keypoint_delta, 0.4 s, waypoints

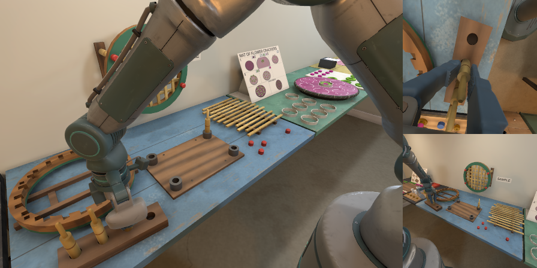R -180 441 305, 0 100 -1, 55 -1 -84, 21. Base. Camera 516, 0 54 84, 100 0 0

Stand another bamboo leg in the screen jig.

R503465503507501492495501509
